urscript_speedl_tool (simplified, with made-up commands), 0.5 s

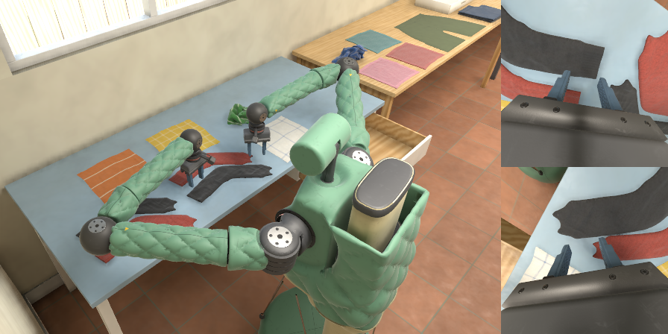R 18 1138 1398, 0 100 0, -99 0 -13, 52. L -237 1149 1231, 0 100 0, -58 0 -81, 52. Base. Camera 2031, -1 66 75, 100 1 0

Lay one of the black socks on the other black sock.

right: speedl(in_tool([0.042, 0.001, 0.103, 0.01, 0.00, 0.20]), a=5)
right: rq_move(134)
left: speedl(in_tool([0.011, -0.026, 0.085, 0.01, 0.00, -0.02]), a=5)
left: rq_move(134)
set_base([0.000, 0.000, 0.000])
